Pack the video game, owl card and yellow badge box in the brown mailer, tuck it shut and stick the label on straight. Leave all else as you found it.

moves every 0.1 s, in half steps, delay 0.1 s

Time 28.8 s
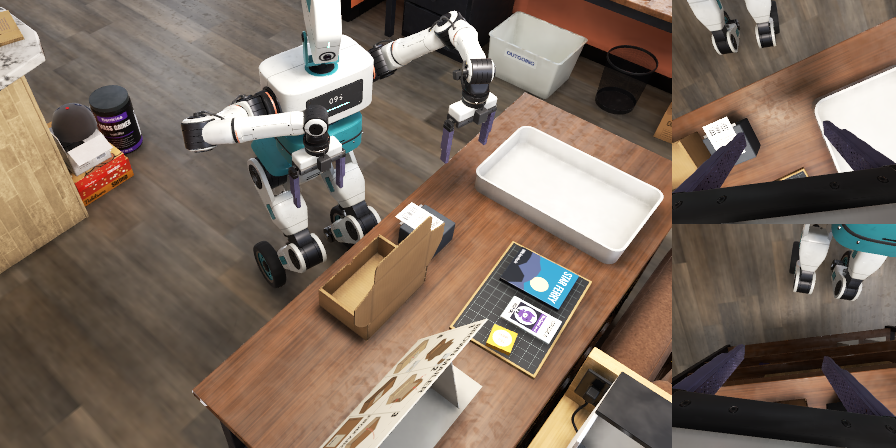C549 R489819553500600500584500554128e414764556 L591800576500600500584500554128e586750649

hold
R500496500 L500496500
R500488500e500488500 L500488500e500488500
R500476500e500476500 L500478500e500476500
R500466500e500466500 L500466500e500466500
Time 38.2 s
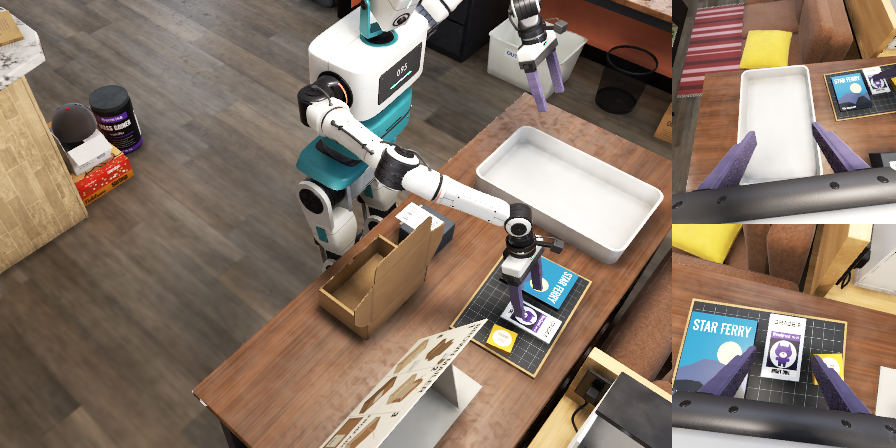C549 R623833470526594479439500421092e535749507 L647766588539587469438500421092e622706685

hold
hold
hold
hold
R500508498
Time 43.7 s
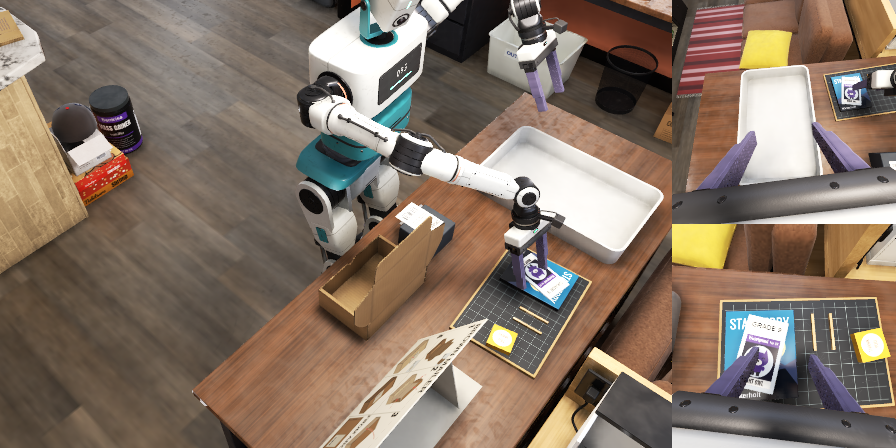C549 R628836490525593474427500432082e542745513 L647766589539587469438500421092e621707685

R430498393498472498500
R432500396498474498500
R440500407496476497500
R451500420496480497500
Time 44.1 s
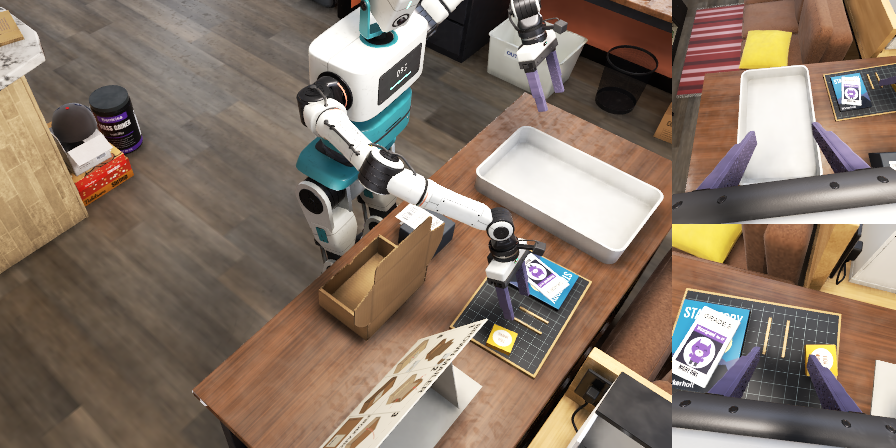C549 R613835467532592478442501418078e524747500 L647766588539587469438500421092e621707685

R465500445498486498500
R479500465498492498500
R490500482500496500500
hold
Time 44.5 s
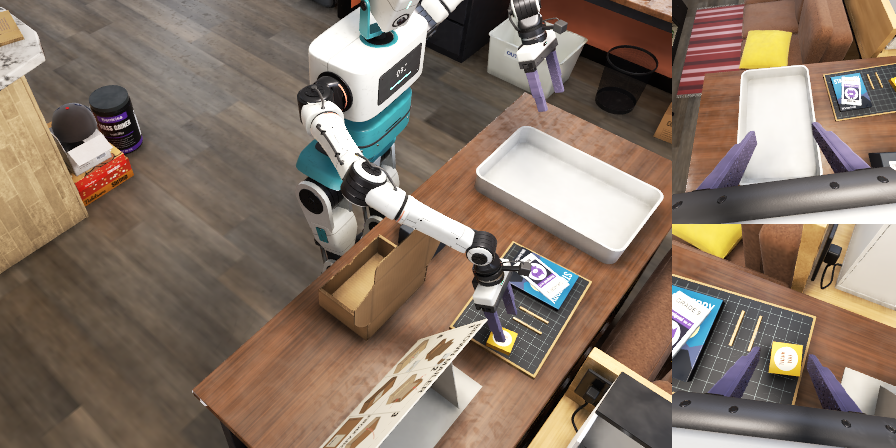C549 R605835454536591481452500412078e516750496 L647766588539587469438500421092e621707685

hold
hold
R500506500
R500516500
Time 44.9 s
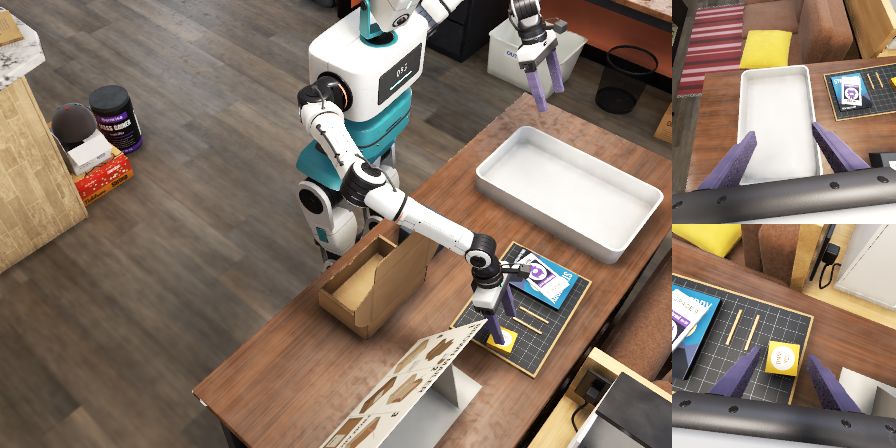C549 R605835453536591481452500412078e516751496 L647766588539587469438500421092e621707685

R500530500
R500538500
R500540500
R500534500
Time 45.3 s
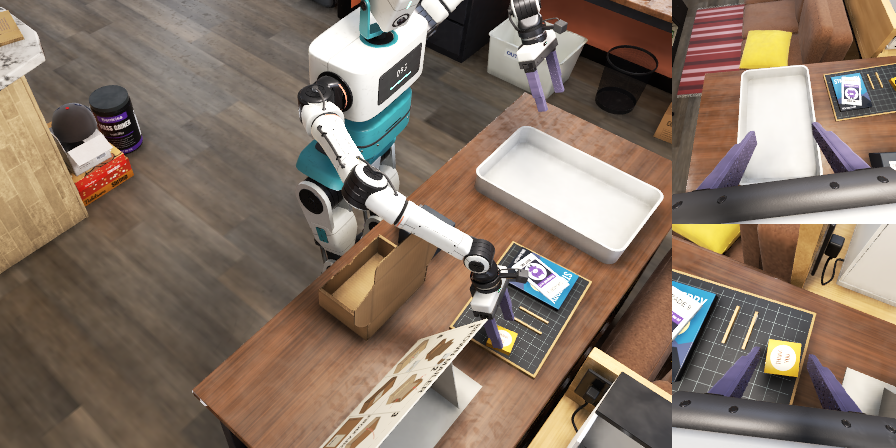C549 R605841453536592481452500412078e517754497 L647766588539587469438500421092e621707685

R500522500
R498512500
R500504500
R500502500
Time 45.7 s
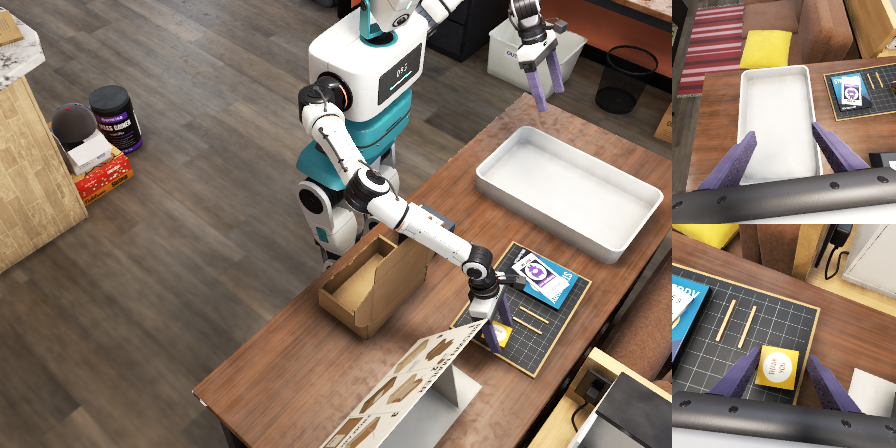C549 R605846453536591481452500412078e518757497 L647766588539587469438500421092e621707685

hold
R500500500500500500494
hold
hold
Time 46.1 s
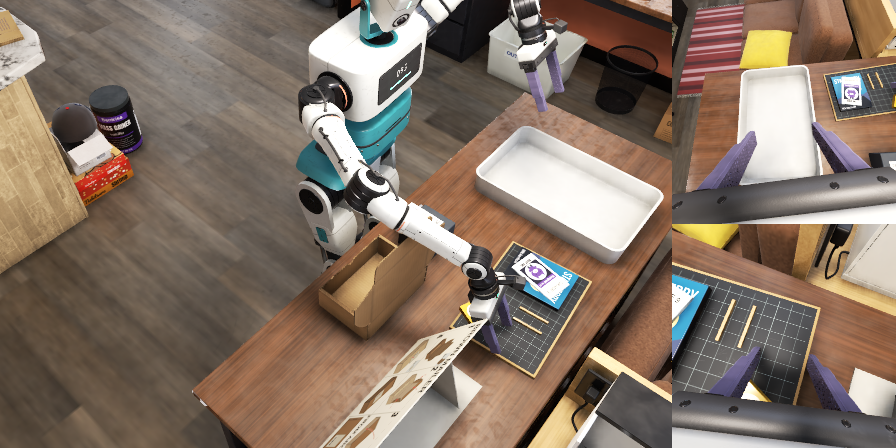C549 R605846453536591481452500412078e518757497 L647766588539587469438500421092e621707685

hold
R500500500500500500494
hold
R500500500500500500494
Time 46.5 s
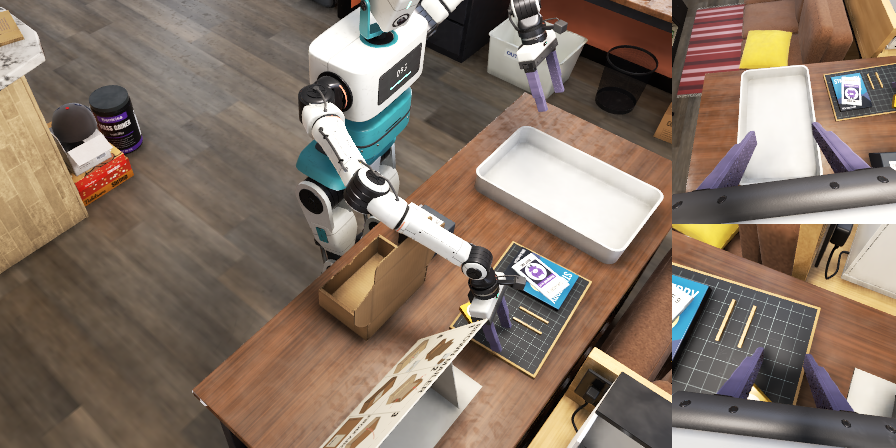C549 R605846453536591481452500412066e518757497 L647766588539587469438500421092e621707685

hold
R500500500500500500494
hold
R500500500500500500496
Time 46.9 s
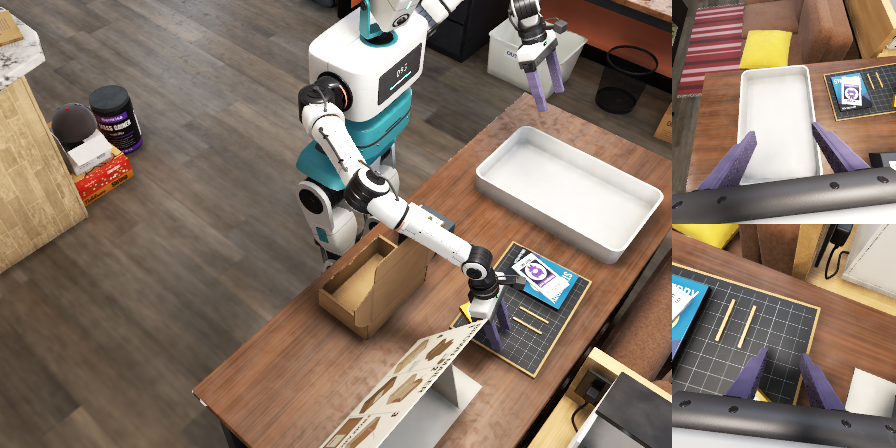C549 R605846453536591481452500412054e518757497 L647766588539587469438500421092e621707685

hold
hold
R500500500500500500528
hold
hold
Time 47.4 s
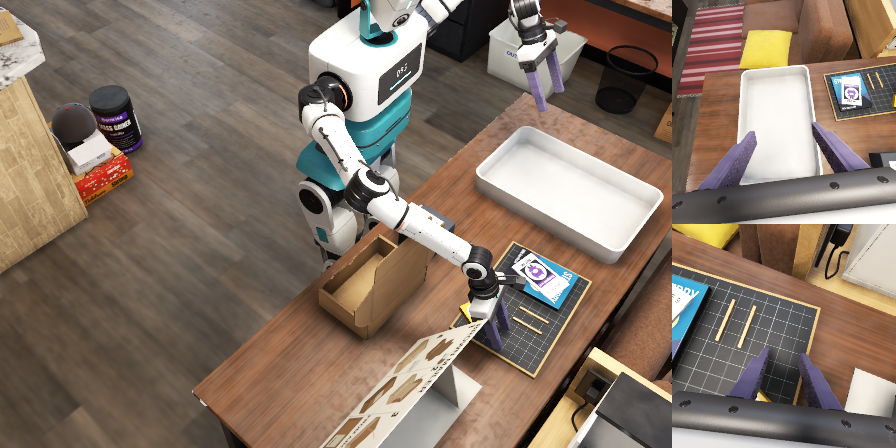C549 R605846453536591481452500412062e518757497 L647766588539587469438500421092e621707685

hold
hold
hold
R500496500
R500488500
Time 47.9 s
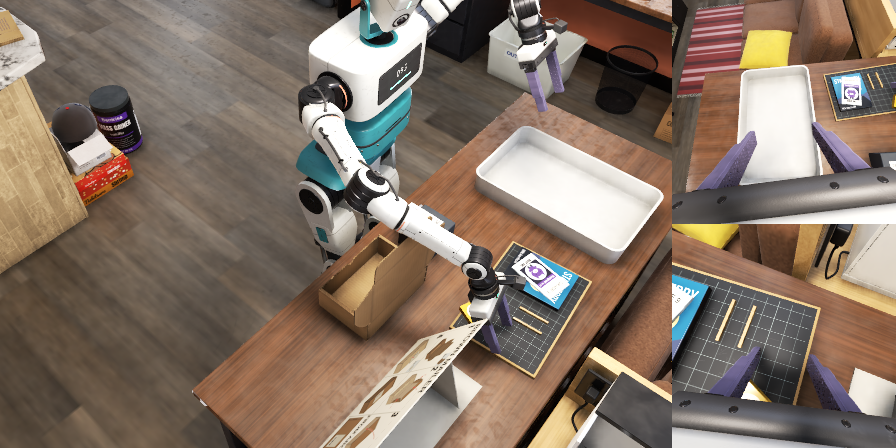C549 R605846453536591481452500412078e518757497 L647766588539587469438500421092e621707685

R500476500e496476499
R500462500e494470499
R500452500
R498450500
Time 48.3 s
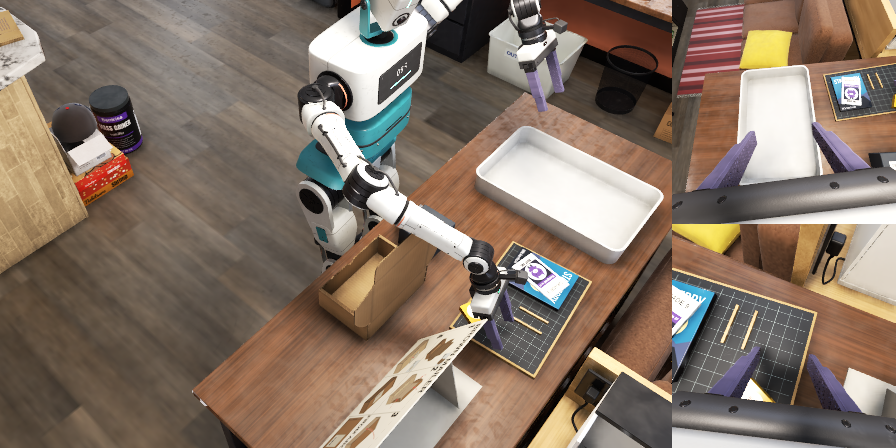C549 R605838453536591481452500412078e517752497 L647766588539587469438500421092e622706685

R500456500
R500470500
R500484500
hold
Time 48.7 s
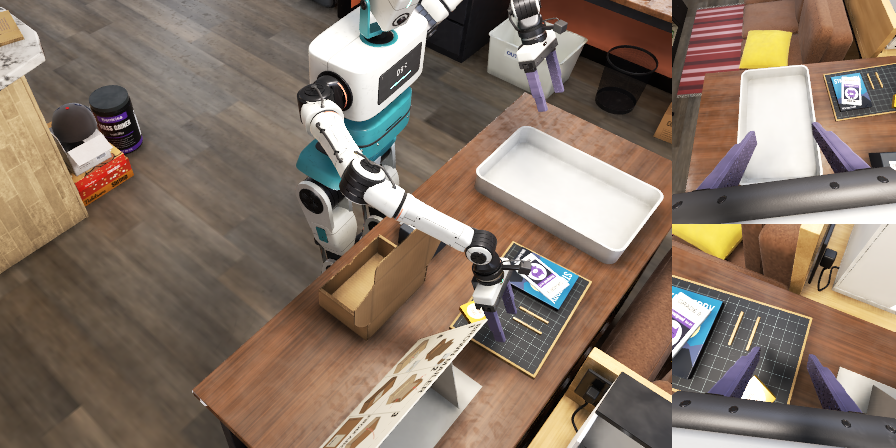C549 R605831453536591481452500412078e515748496 L647766588539587469438500421092e622706685

hold
hold
R497502506500494500500
R494502511500486500500
R487506518500474502500
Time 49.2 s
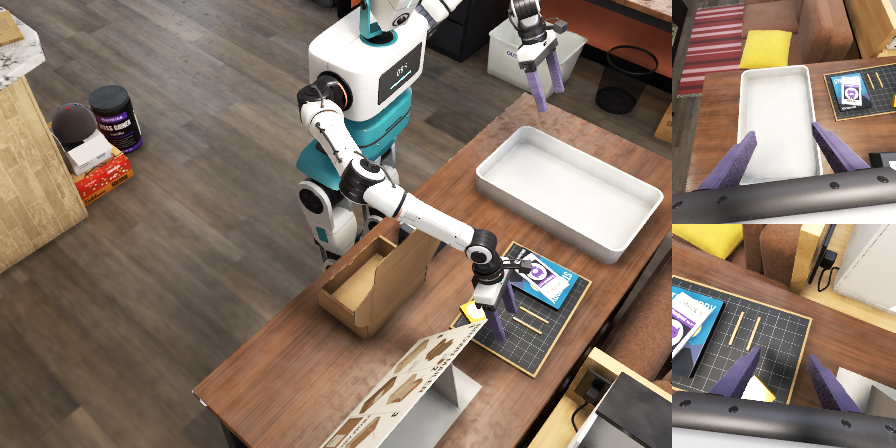C549 R605831454536591482454500411078e515748496 L647766588539587469438500421092e622706685

R482508528499462504500
R477510535499452504500
R472512543501444504500
R469514546501440504500
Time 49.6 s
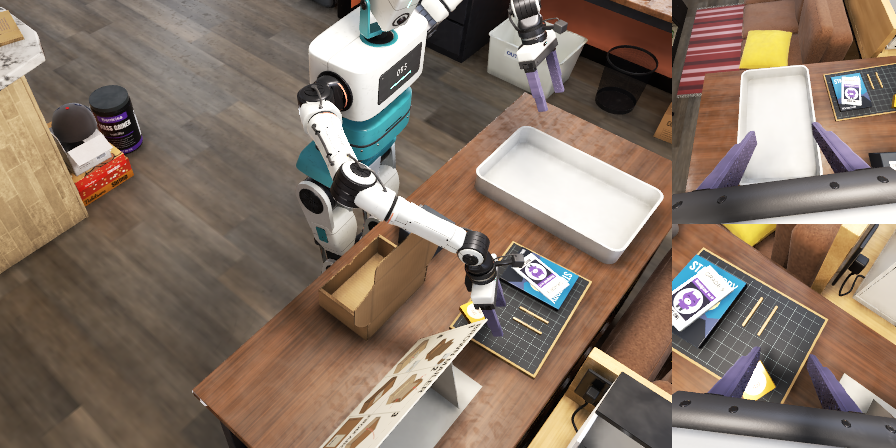C549 R600833460538592493485499401078e508750494 L647766588539587469438500421092e622706685

R470514544501440504500
R472518539501446504500
R475524531501454504500
R483532522499468504500
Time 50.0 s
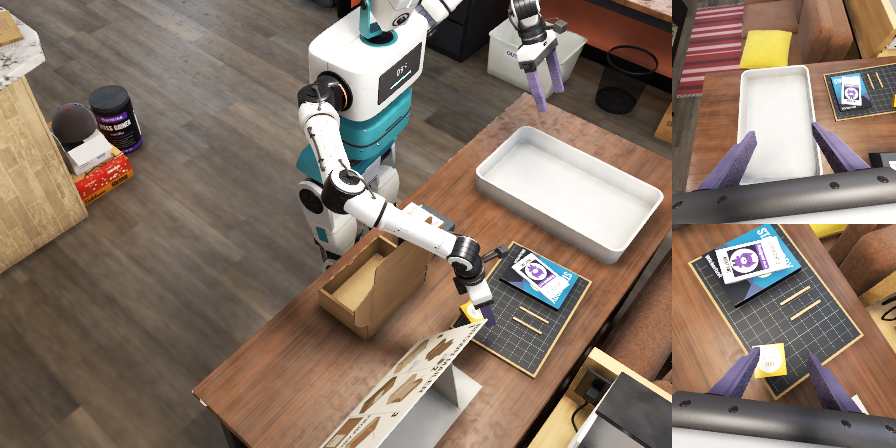C549 R594836468535593507523499403078e505753493 L647766588539587469438500421092e622706685

R490536515500480502500
R495536507
R498530502500496500500
R500520500
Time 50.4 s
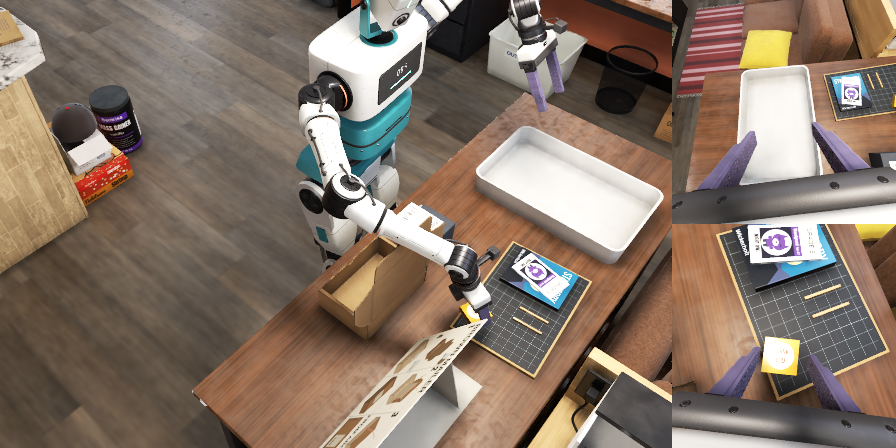C549 R592843472532594513539500408078e505757493 L647766588539587469438500421092e622706685

R500516502500500502494
hold
R499512504502500502500
R497510504
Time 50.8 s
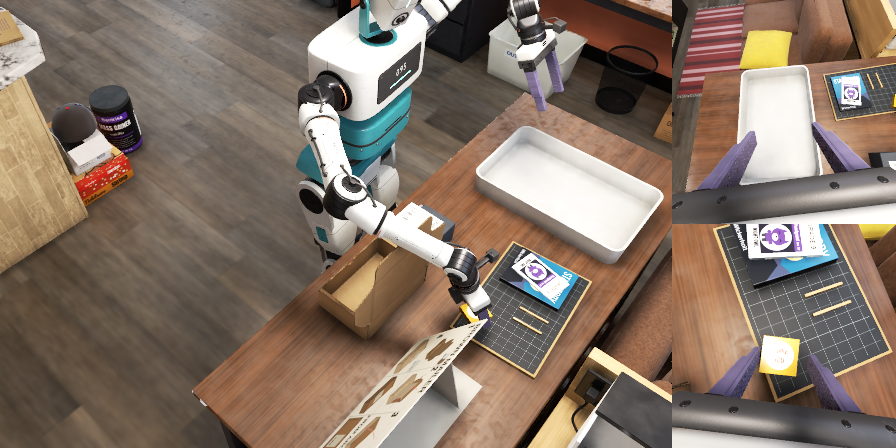C549 R592845471532594513539499408078e506758494 L647766589539586469438500421092e622706684

R497510506502500502494
hold
R497508504502500500494
hold
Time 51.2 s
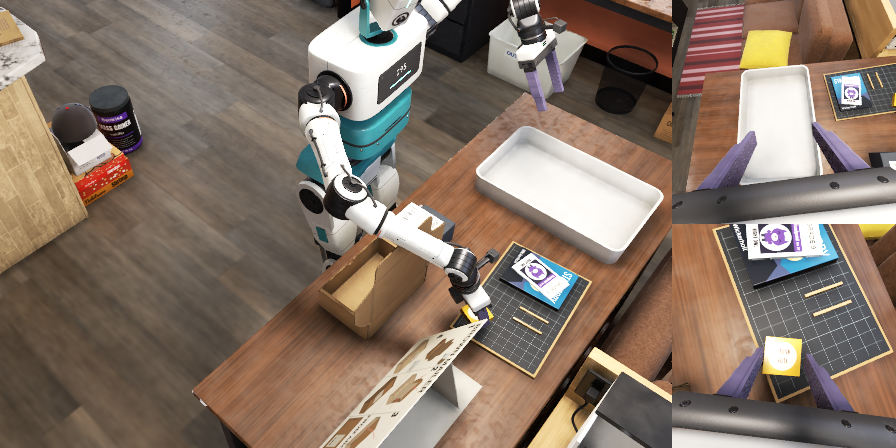C549 R592845472532594513539499408067e506758494 L647766589539586469438500421092e622706685

R496510501500498502494
hold
R497510504502500502494
hold
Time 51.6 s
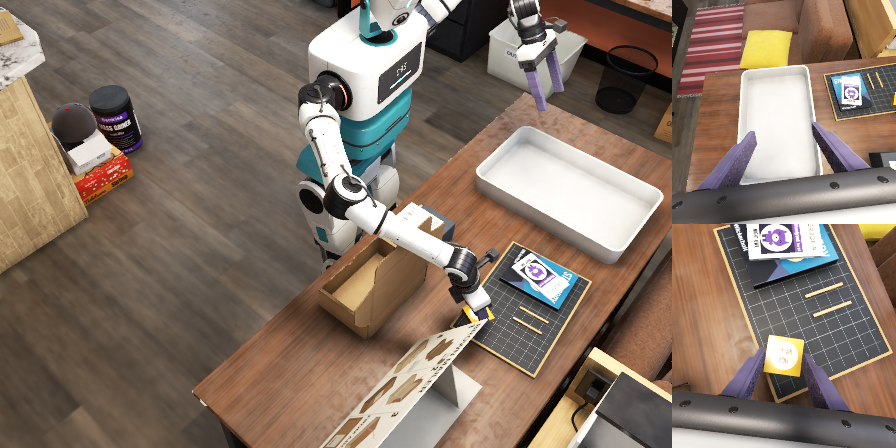C549 R592845472532594513539499408060e506758494 L647766589539586469438500421092e622706685

hold
R496502501 L508512489500500500460
R496490501 L513524478502500502460
R498472502500500502495 L524542461502500502460
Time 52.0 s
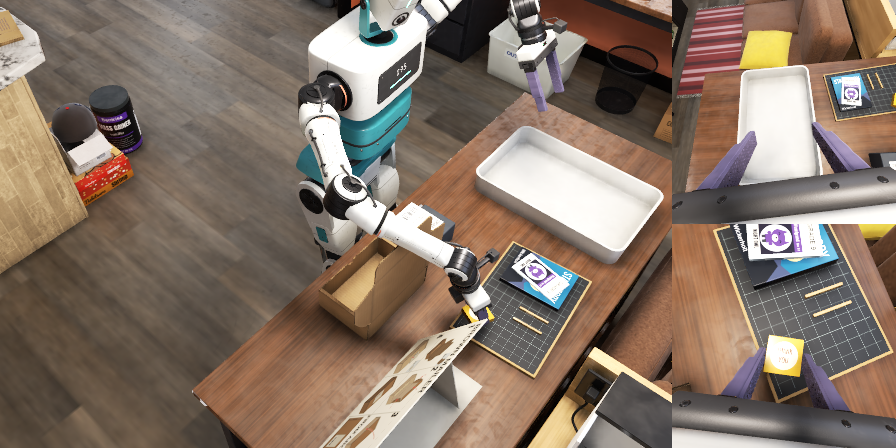C549 R592845472532594513539500408055e506758494 L647767588539586469438500421092e622706684

R500462500 L526546455502500502500
R502474500 L514528476500500500467
L503508494
L500500502
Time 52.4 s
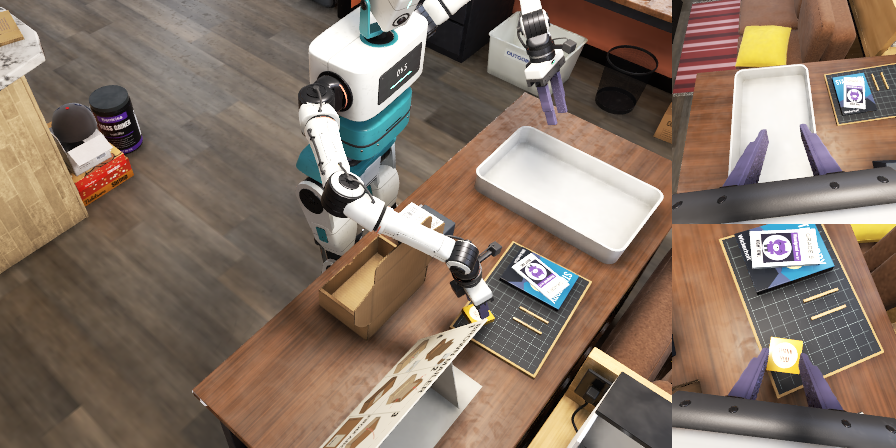C549 R592839472531594513539500408050e505755493 L652775581538588470438500421052e625708676

L500500500500500500500
hold
L500500500
hold
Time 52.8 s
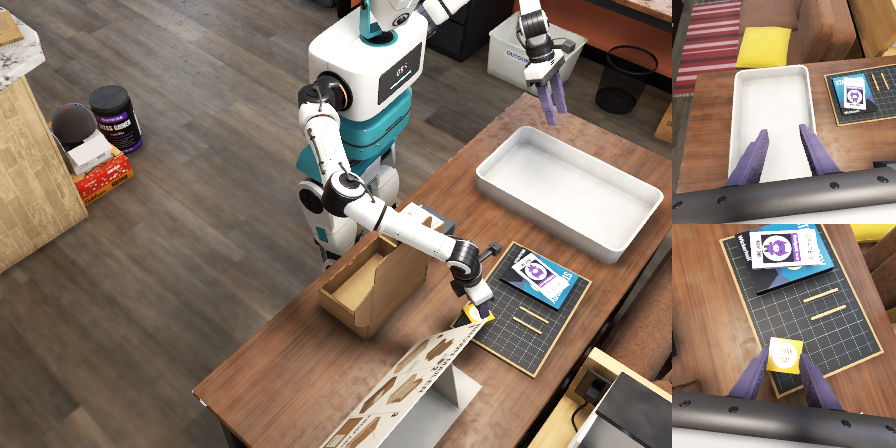C549 R592839472531594513539500408050e505755493 L651775581538587470438500421051e625708676

Re506482501 Le500500502
Re512470502 Le500500502
Re514468504
Re512476504
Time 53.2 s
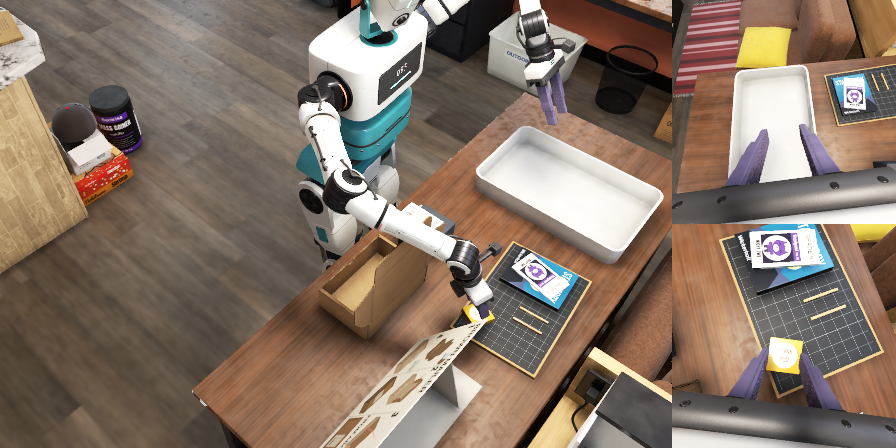C549 R592839472531594513539500408050e506752493 L651775581538587470438500421051e625708676

Re512480504
hold
hold
hold
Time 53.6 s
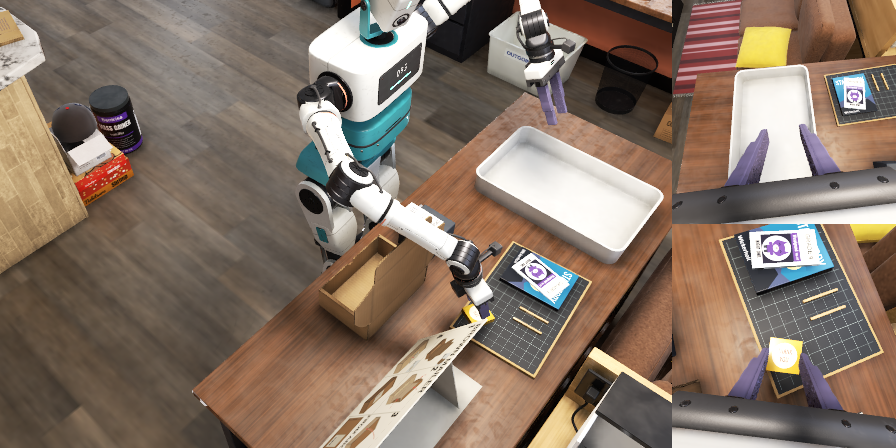C549 R592839472531594513539500408050e508748494 L651775581538587470438500421051e625708676

R500500500500500500528
hold
hold
hold
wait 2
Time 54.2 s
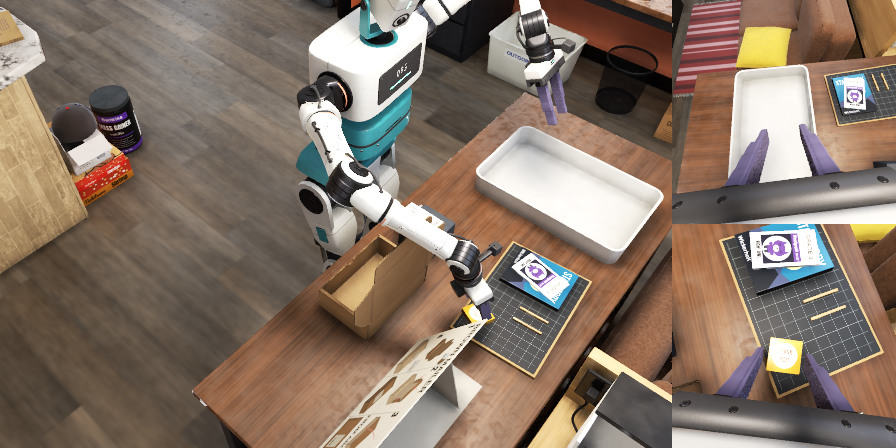C549 R592839472531594513539500408076e508748494 L651775581538587470438500421051e625708676

hold
R500506500
R502512498500500502500
R504520499499500504500
R504526501499498504500
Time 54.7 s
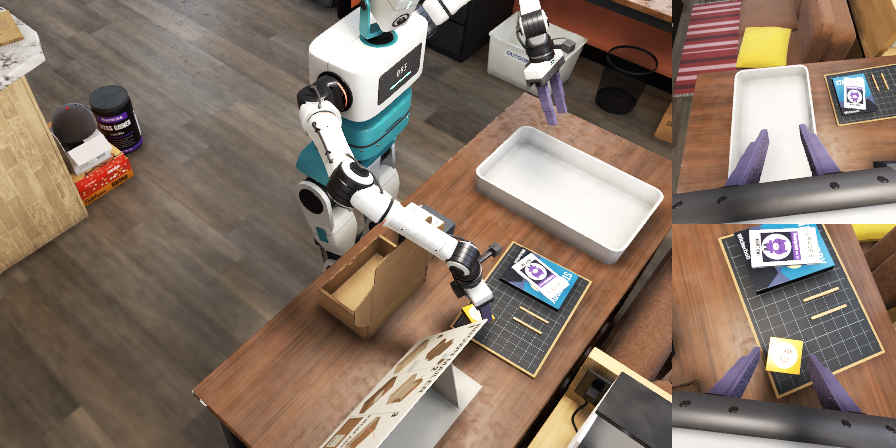C549 R592840472531594513539500408078e509748494 L651775581538587470438500421051e625708676

R502526500
R500524498498500502500
R500518498
R502510500
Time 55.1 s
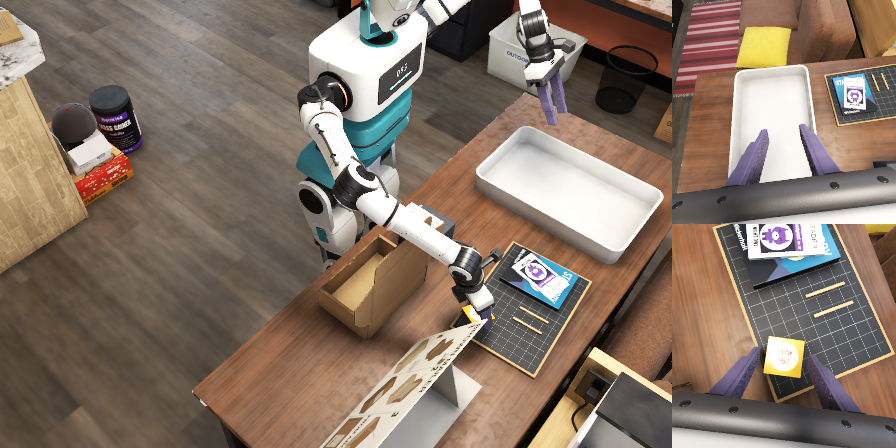C549 R592846472529595512540500408078e512752495 L651775581538587470438500421051e625708676

R500504500
hold
R500500500500500500494
R500500500
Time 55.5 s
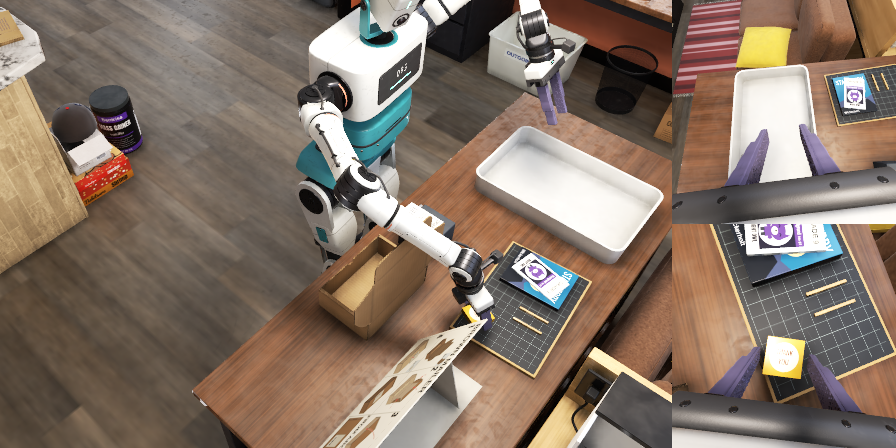C549 R593847472528595512540500408078e512752495 L651775581538587470438500421051e625708676

hold
hold
R500500500500500500494
hold
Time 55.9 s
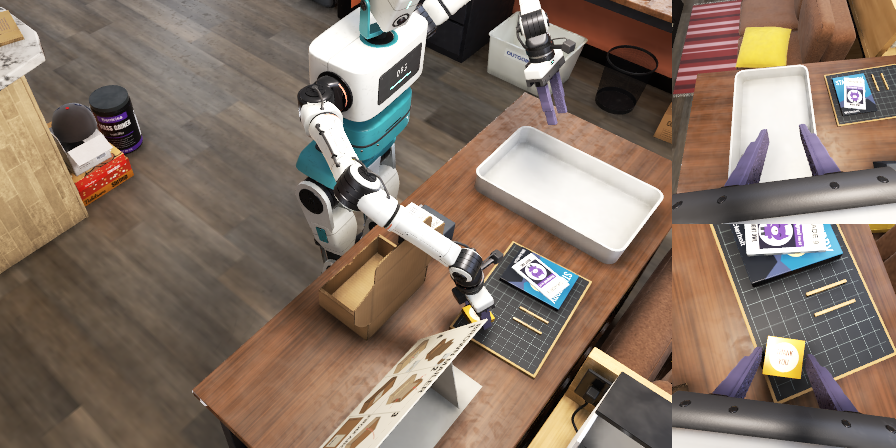C549 R593847472528595512540500408066e512752495 L651775581538587470438500421051e625708676

R500500500500500500494
hold
R500500500500500500494
hold
R500500500500500500494
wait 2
R500492500 L505510491
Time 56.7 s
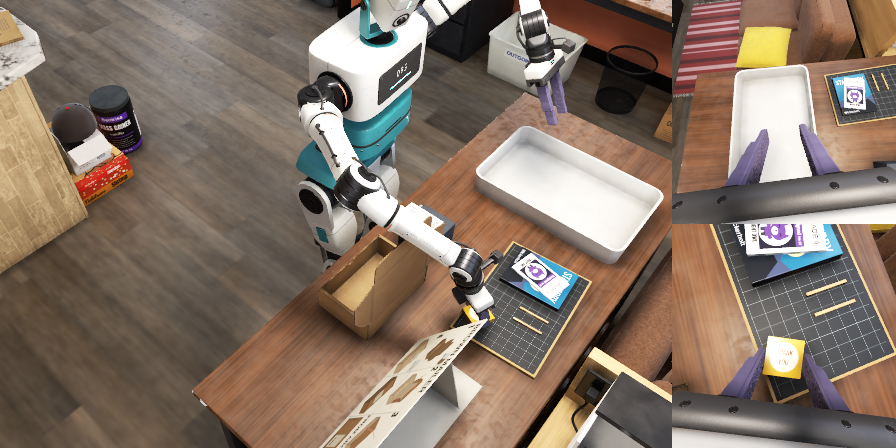C549 R593847472528595512540500408060e512752495 L651775581538587470438500421051e625708676

R500480500 L513524478
R500464500 L524546461502500502500
R504454503502504500500 L534564444503500505500
R517452508502514500500 L542580429503500505500
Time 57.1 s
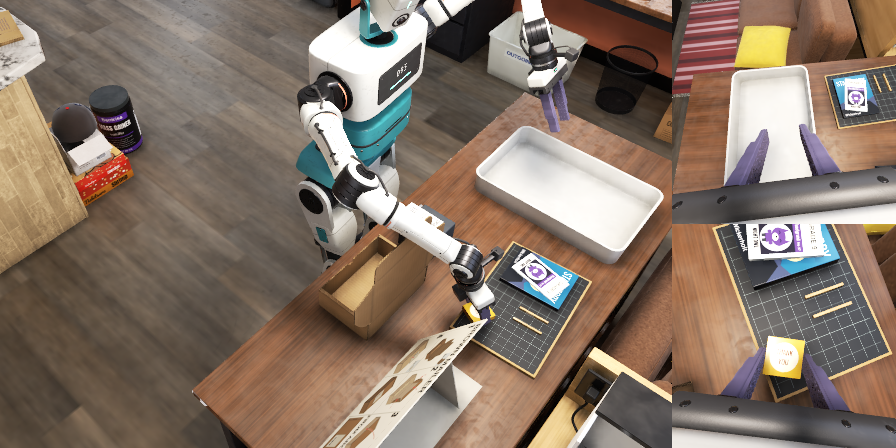C549 R593841472529595512539500408060e511748495 L655782575537588471438500421051e628711666

R534460519500526500500e505472505 L548590420502500502500
R554474530500542500500e527476510 L552594416502500502500
R571486540500556500500e542484516 L552592416501500504500
R580494546500564500500e557488524 L545584424501500504500
